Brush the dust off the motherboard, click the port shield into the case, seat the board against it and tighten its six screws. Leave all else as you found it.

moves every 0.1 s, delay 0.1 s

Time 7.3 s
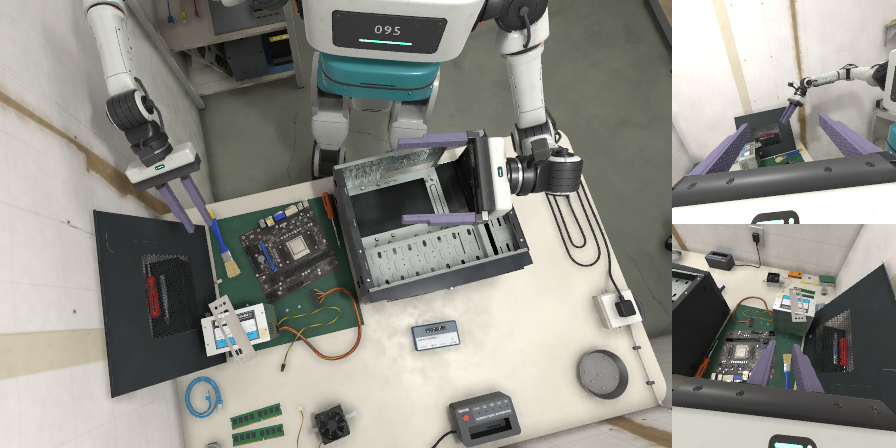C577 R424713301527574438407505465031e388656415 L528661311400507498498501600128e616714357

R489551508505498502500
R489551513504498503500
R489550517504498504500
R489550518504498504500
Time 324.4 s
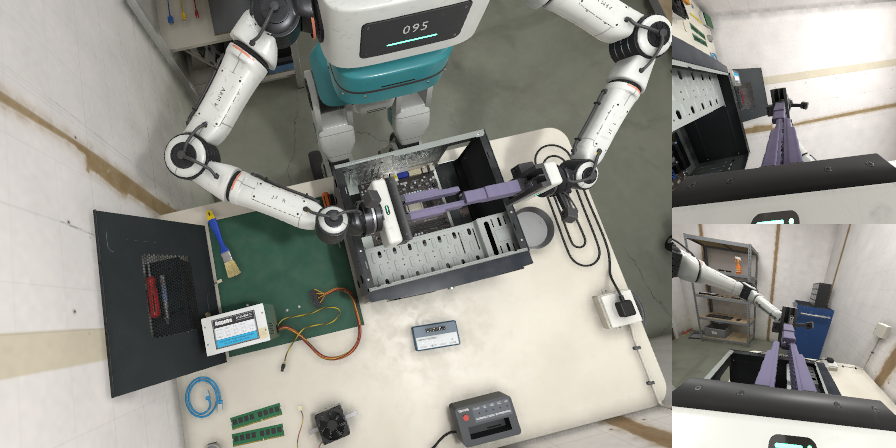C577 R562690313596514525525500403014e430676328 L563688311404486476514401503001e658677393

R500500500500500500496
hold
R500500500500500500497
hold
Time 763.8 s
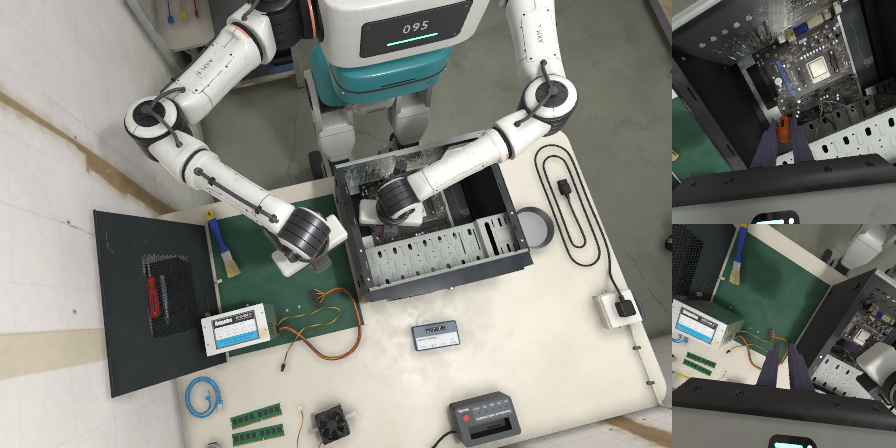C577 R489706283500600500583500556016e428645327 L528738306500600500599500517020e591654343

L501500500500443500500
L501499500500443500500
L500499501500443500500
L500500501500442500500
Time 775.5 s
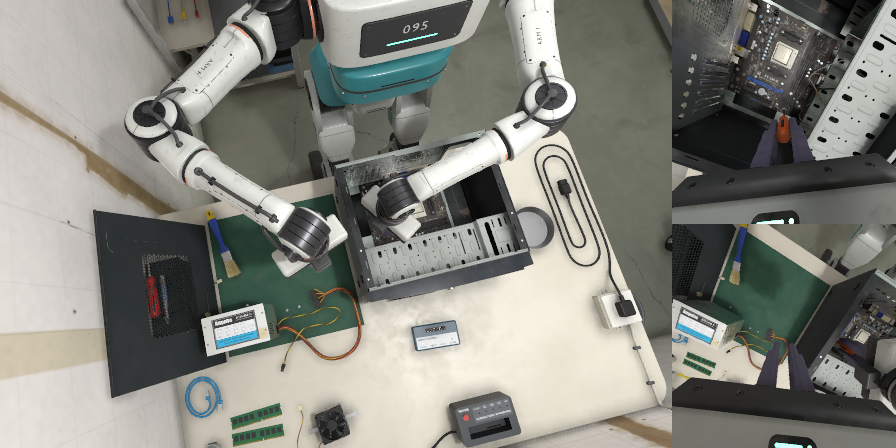C577 R489706283500600500583500556016e428645327 L528739306500600500572500430020e592656343

hold
L500500500500499500500
L500497500500494500500
L500497500500474500500
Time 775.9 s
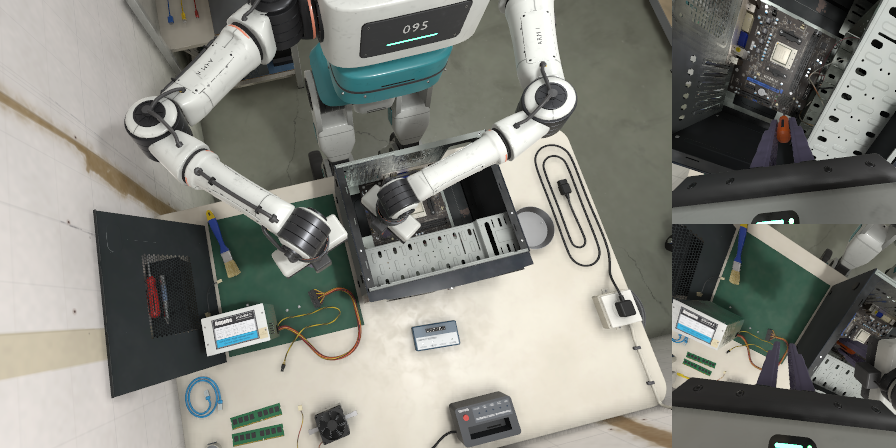C577 R489706283500600500583500556016e428645327 L528739306500600500574500433020e592656343

L500498500500453500500e498493500
L500500500500444500500
L500500500500443500500
L500500500500443500500
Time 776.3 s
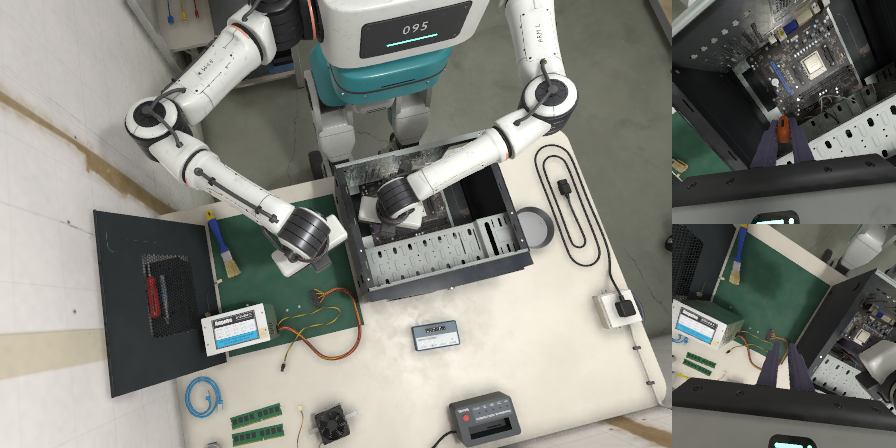C577 R489706283500600500583500556016e428645327 L528738306500600500600500505020e591654343

L500500500500443500500
L500500500500442501500
L500499500500442501500
L501499501500443500500
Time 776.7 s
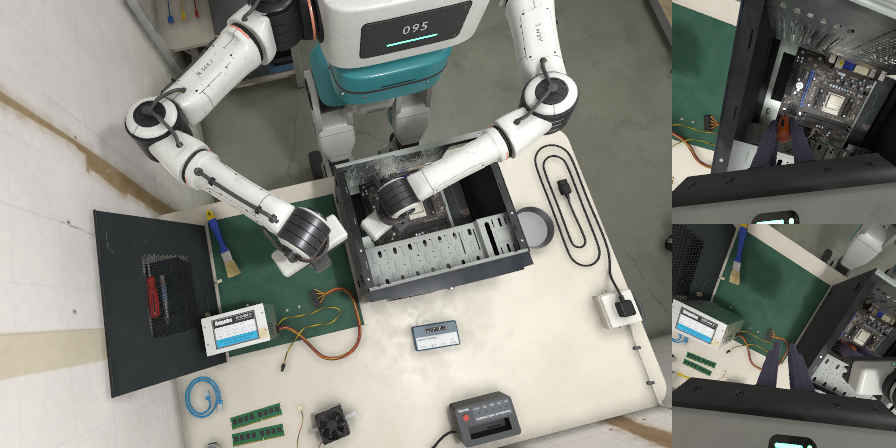C577 R489706283500600500583500556016e428645327 L528738306500600500560500580020e591653343

L500500501500443500500
L500500500500443500500e497493500
L500500500500442500500
L500500500500442500500
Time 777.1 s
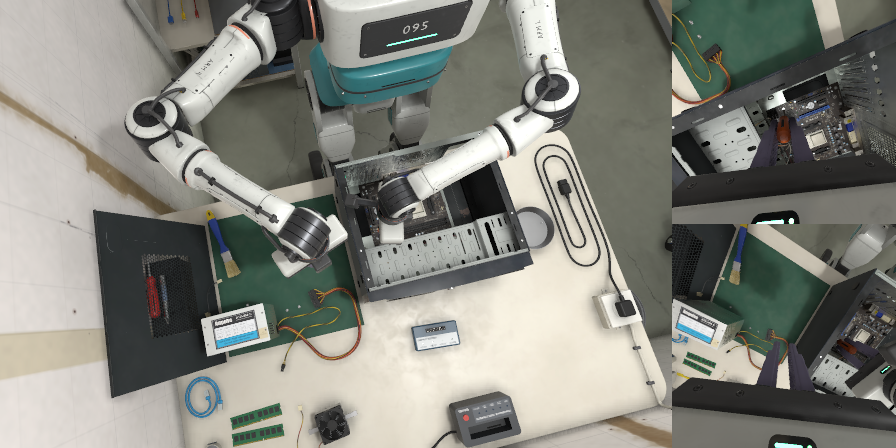C577 R489706283500600500583500556016e428645327 L528738306500600500478500597020e590650343

L500500500500443501500
L500500500500443500500
L500500500500442500500
L499499500500442500500
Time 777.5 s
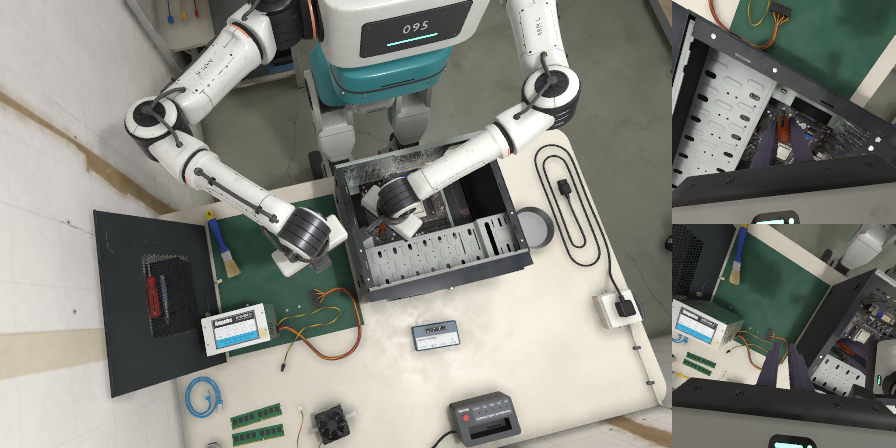C577 R489706283500600500583500556016e428645327 L528738306500600500411500545020e590648344

L500499500500443500500e495490501
L500500500500443500500
L500500500500443500500
L500500500500443500500
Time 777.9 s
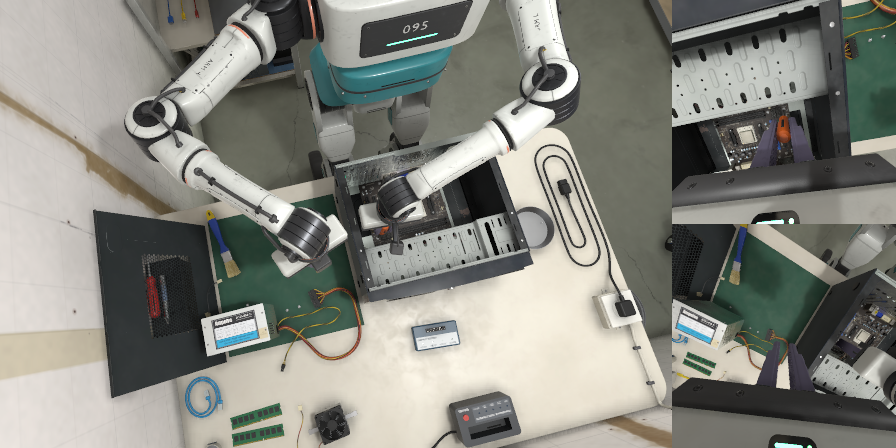C577 R489706283500600500583500556016e428645327 L528738307500600500408500461020e588644344

L500500500500442500500
L499500500500442500500
L500500500500443500500
L500500499500443500500
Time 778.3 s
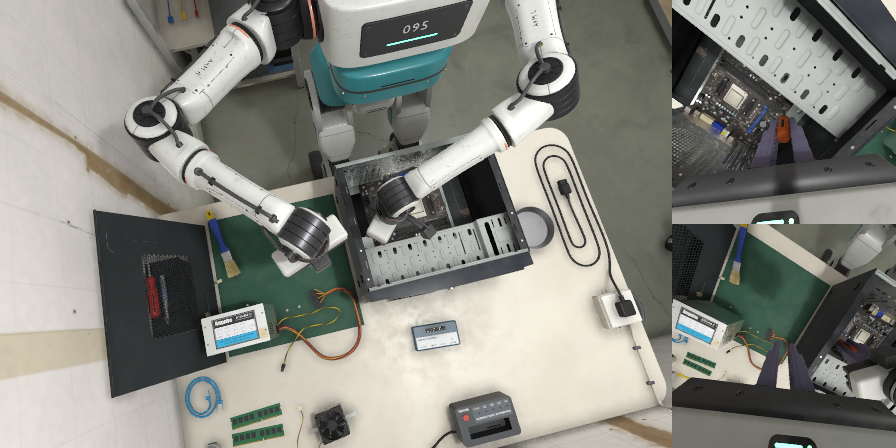C577 R489706283500600500583500556016e428645327 L528738306500600499482499402020e586641345

L500501500501447500500
L500500500500467500500
L500500500500488500500
hold
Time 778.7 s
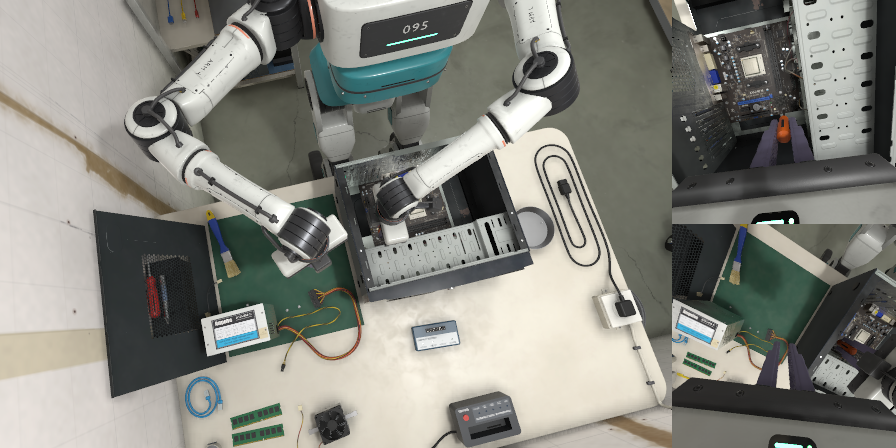C577 R489706283500600500583500556016e428645327 L528738306500600500522500402020e584639345

hold
L500502501500525500500
L500503501500549500500
L500502500500557500500
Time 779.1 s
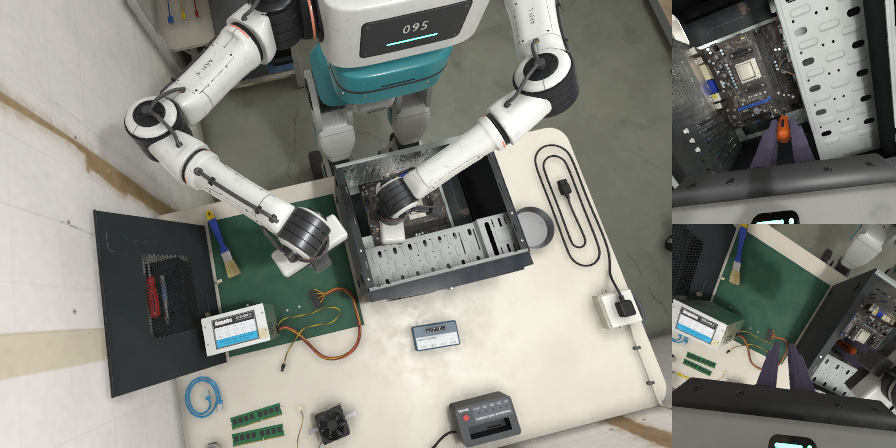C577 R489706283500600500583500556016e428645327 L528739306500600500486500401020e585641345

L500502500500558500500
L500502500500558500500
L500502500500558500500
L500502500500558500500
